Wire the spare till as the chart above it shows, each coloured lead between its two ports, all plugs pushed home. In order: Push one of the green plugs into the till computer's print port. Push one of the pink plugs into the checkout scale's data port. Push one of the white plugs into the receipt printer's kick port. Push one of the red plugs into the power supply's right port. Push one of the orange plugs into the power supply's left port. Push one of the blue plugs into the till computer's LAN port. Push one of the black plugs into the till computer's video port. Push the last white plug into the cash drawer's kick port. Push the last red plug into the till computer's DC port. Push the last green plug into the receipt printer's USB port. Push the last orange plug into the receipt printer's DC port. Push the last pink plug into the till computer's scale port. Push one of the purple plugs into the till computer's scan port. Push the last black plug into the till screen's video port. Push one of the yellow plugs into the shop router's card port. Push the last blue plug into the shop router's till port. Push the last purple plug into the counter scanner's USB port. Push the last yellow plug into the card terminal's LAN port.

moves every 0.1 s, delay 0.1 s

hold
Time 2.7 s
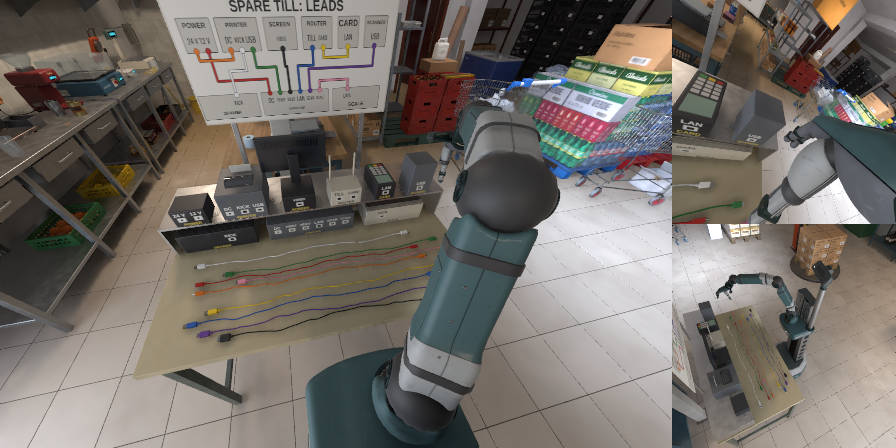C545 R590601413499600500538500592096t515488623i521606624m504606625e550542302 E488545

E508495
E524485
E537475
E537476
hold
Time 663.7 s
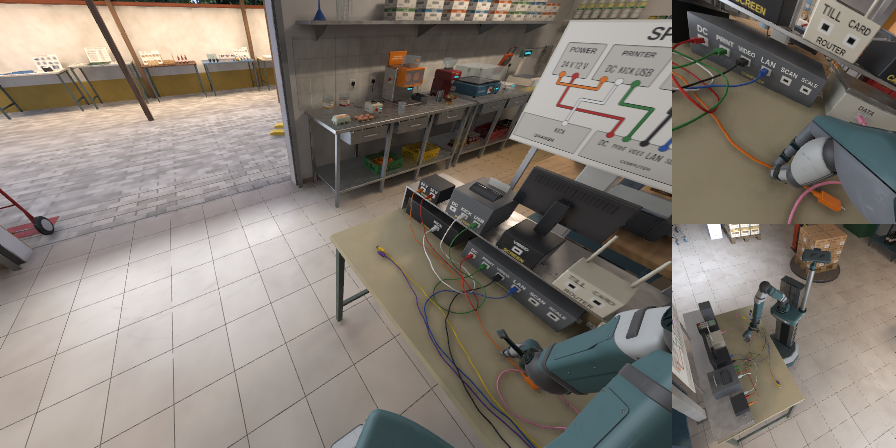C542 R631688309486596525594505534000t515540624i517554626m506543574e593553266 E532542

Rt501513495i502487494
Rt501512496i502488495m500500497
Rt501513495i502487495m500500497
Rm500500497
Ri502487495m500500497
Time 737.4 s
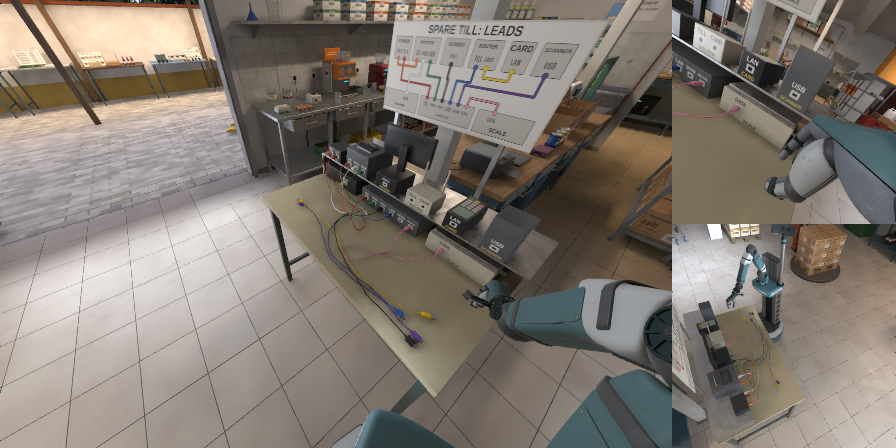C542 R610658337492594533576484563018t515524624i515570626m506543575e570540258 E532542

R520499470503516508500
R520499470504516508500
R520499471504516507500
R517499474503514506500
R514499479503511505500
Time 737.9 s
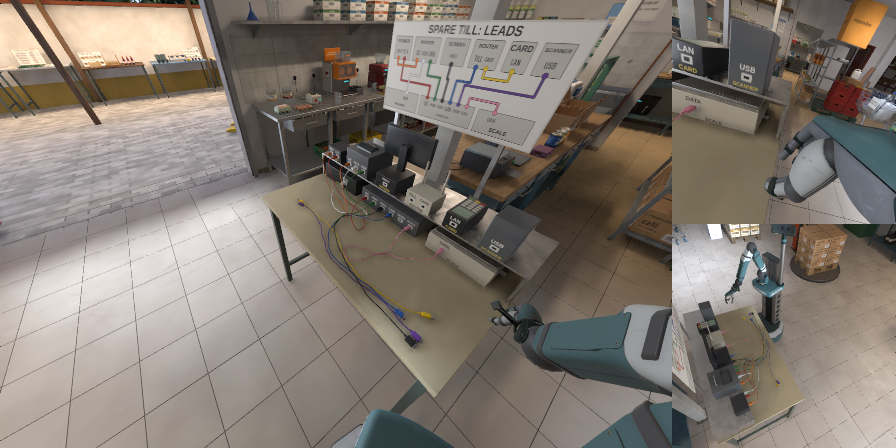C542 R620658322490590543593493537018t515524624i515570626m506543575e571538251 E532542

R509500487501507503500
hold
hold
R501500499
hold
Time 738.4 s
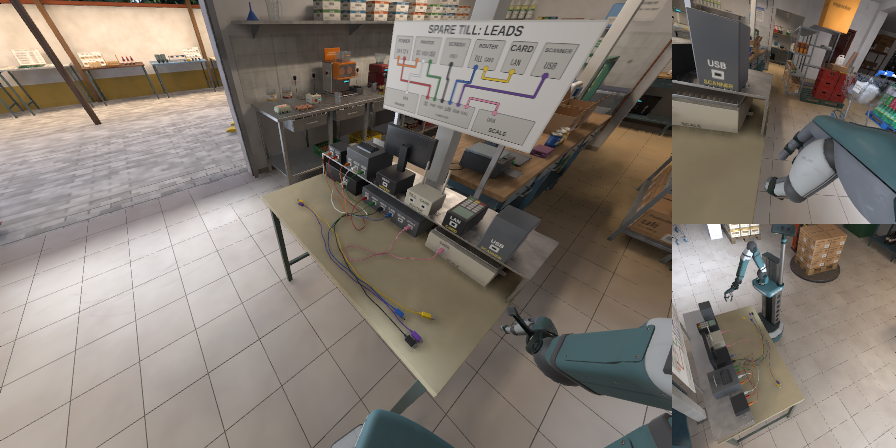C542 R624657316490588546596497526018t515524624i515570626m506543575e571538249 E532542

hold
B496500501
B483500502
B467500505
B456500507
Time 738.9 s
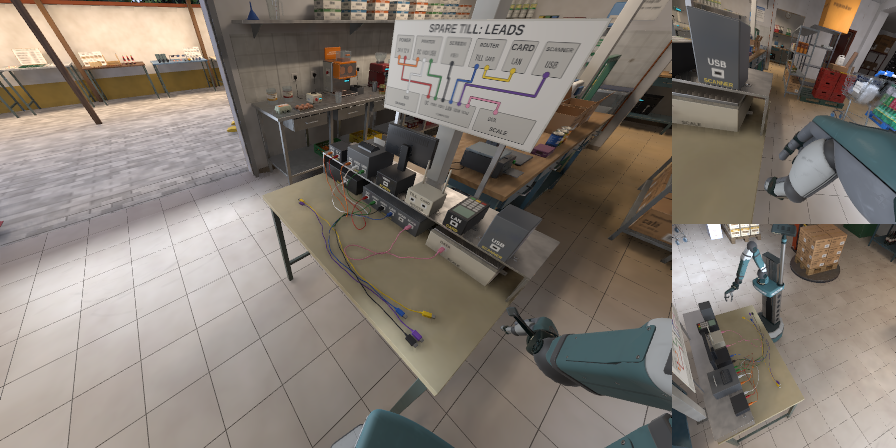C542 R623658316490588546596498526018t515524624i515570626m506543575e570538248 E532542

B452500507
B457500507
B469500505
B486500504
R501501502500500500500 B497500510
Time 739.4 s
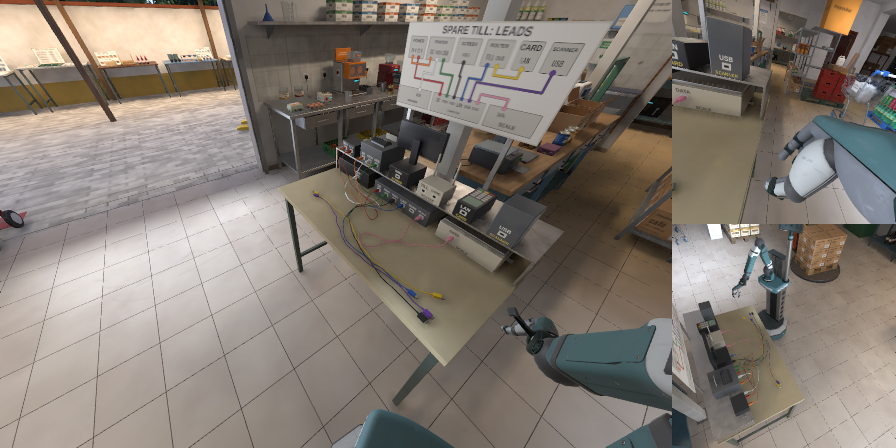C542 R624657317490588546596497526018t515524624i515570626m506543575e571538250 E532542

B501500525
R499500501 B501500543
B500500557
B500500564
B500500565
